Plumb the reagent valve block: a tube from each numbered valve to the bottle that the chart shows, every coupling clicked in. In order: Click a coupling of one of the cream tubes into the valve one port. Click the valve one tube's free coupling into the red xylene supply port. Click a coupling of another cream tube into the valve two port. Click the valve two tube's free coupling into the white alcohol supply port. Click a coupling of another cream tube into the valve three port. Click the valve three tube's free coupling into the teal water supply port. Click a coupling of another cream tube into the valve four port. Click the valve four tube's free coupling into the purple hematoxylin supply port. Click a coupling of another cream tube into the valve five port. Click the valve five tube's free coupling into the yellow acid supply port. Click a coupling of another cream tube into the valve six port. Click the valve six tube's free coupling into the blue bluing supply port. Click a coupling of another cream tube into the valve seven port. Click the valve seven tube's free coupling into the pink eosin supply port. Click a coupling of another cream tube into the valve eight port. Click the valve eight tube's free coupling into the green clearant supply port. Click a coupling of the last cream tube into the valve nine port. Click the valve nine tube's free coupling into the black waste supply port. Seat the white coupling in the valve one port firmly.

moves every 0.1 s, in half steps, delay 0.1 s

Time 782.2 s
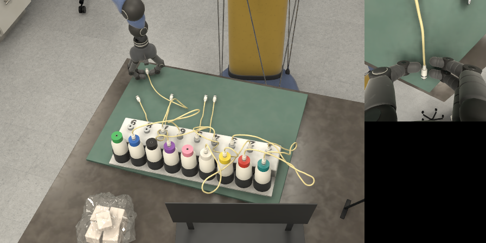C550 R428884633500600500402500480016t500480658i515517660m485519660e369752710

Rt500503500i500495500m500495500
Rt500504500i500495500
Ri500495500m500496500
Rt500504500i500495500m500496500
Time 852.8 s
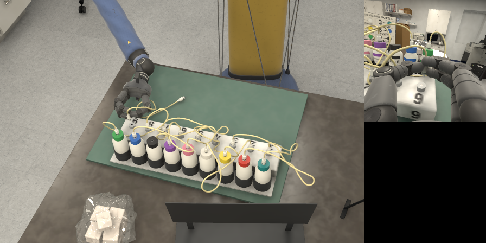C550 R419855550482498402402493518000t500486660i515501657m485513662e375794705

R508532509
R508528508499500503500t500513492i500496498m500487493
R504512500e508506488
R503506497
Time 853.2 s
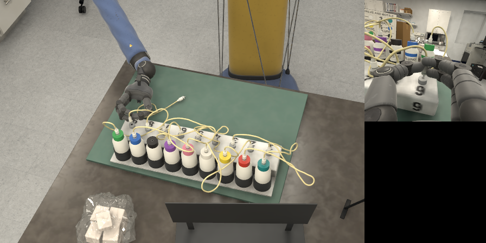C550 R420860551483497402402491517000t500486660i515501657m485513662e377797703

R502506495t500514491m500486493
R501508497i500496498m500485493
R500506500t500515490i500495497m500484492
R503506501t500515490i500495497m500483491
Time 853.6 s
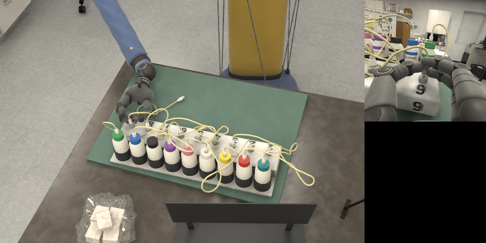C550 R420862550483497402402492518000t500487660i515500657m485514662e377797702

hold
Rt500515490
hold
R503502503
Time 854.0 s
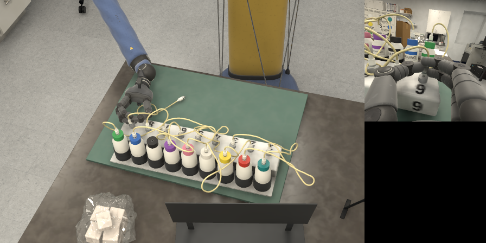C550 R420862550483497402402491518000t500488660i515500657m485514662e378798702

R502496504
R502488504
R503482503
R503480503
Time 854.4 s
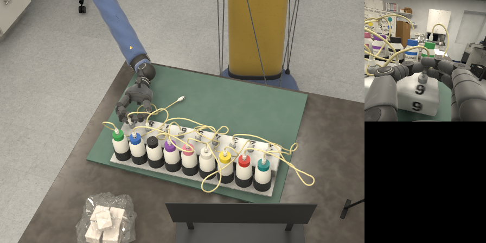C550 R420861550483498402402491518000t500488660i515500657m485514662e377797702

R503484503
R503488503
hold
R503494501
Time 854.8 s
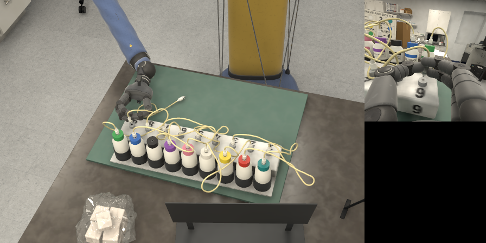C550 R420859551483497402402491518000t500488660i515500657m485514662e376796703

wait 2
R504498505503500507500
R505500507505498515500
R507500506504498518500e500494496
R506502504503500516500e501494493
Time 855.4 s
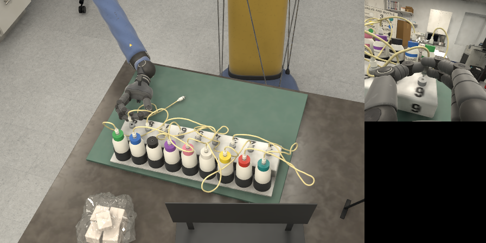C550 R420859551483498401402486517000t500488660i515500657m485514662e376796704

R505504502502500510500
R503506501
R501506497
R500506496
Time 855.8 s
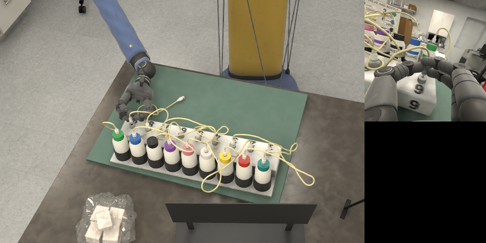C550 R421861551484498401404478516000t500488660i515500657m485514662e376795702

R501504497
R502506499
hold
hold
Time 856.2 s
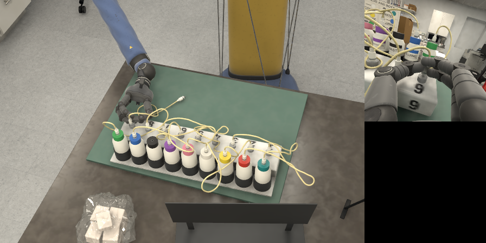C550 R420862550484498401404478516000t500488660i515500657m485514662e377796701

hold
R503504503
R503508503502500499500
R503514501506500498500
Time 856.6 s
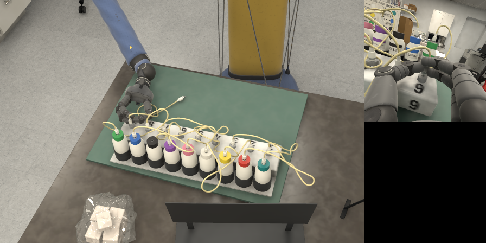C550 R420862550484498401404478516000t500488660i515500657m485514662e377796701

R503520501508500499500
R503522503
R503524503
hold
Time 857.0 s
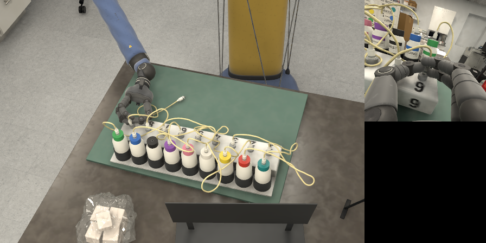C550 R420864550484502401404478516000t500489660i515500657m485514662e377796702

R504516505
R504508505
R504500505500500500500e501498497
R504498505
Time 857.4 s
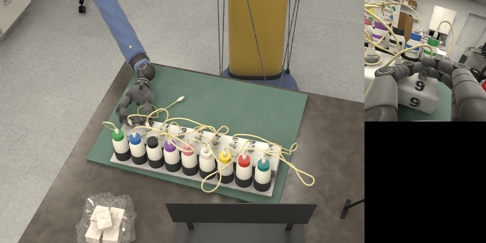C550 R420864550484502401404478516000t500489660i515500657m485514662e377796702

R504498505497500499500
hold
hold
R506490504
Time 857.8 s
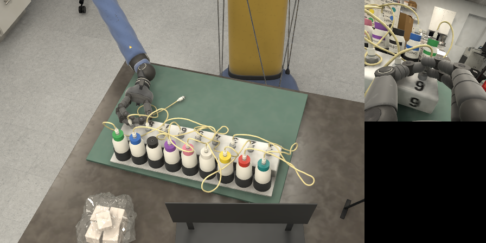C550 R420864550484501401404478516000t500489660i515500657m485514662e377796702

R506480504
R505472502
R503470503
R502466504
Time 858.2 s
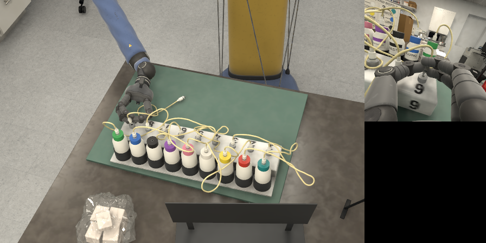C550 R421860550483501401404478516000t500489660i515500657m485514662e376794703

R501466502e492482508
R503478501
R503492501
hold
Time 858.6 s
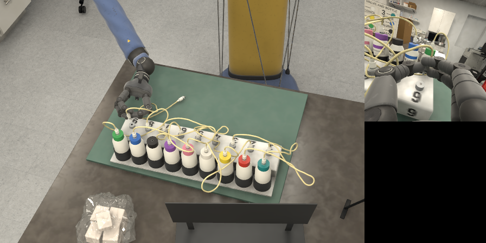C550 R421856550484501401404478516000t500489660i515500657m485514662e375791704

hold
R507494521
R511490541
R518486557
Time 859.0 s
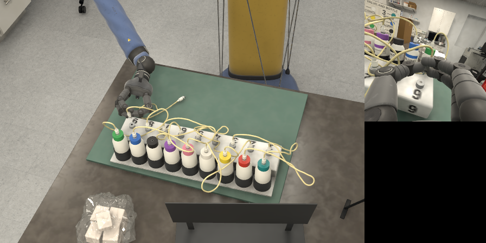C550 R421855554484501401404478516000t500489660i515500657m485514662e373791707

R526480565501498502500e485488531
R536474572507494501500e478472545
R543468573515490500500e470458566
R539470564525486502500
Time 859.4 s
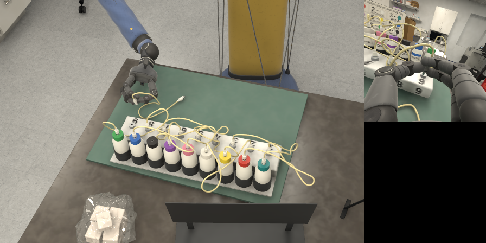C550 R427851568486506401403477512000t500489660i515500657m485514662e370788714

R530476548533482505500
R523480538534480509500
R519484533535480511500
R515486529536480513500
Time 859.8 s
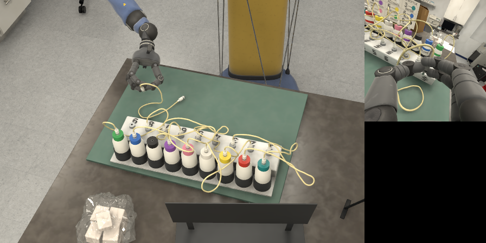C550 R434848578497527404404471495000t500489660i515500657m485514662e364776730

R511488530538478516500
R508490529538478518500
R507494527538480518500
R502496525539480520500
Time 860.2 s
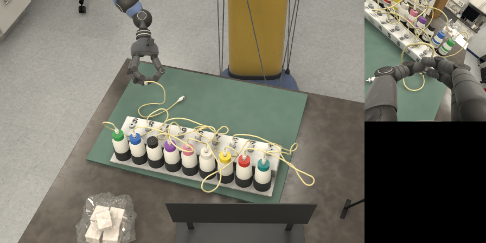C550 R436847585506554416412463470000t500489660i515500657m485513662e362767739

R500500524540480522500e505464467
R497504523541480524500e507466451
R495508519539480524500e511470441
R493514518538482523500
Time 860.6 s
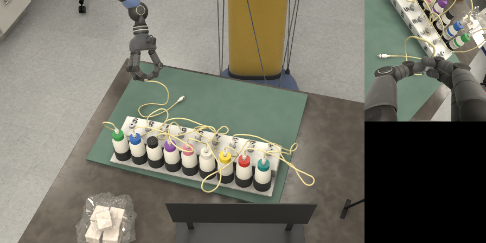C550 R435849590507573432424460449000t500489660i515500657m485513662e362762734

R490514517538482523500
R487520516540480522500
R484524513539480520500
R483526512540480517500
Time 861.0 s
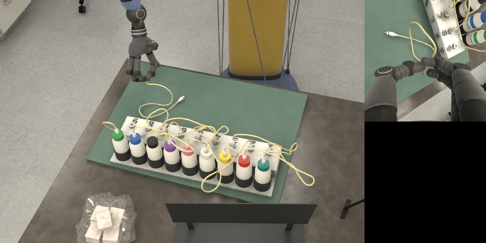C550 R432855595503591458441468426000t500489660i515500657m485513662e367755717

R482528510541480515500
R482532508540480511500
R482538508538480507500e538486416
R479542507533482505500
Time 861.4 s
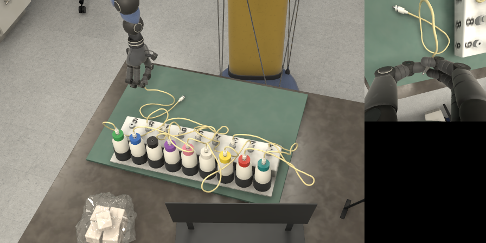C550 R427864598500599486456487411000t500489660i515500657m485513662e374752700

R480546504528484503500
R485546505518490501500
R491540504509496500500
R497536503503498501500
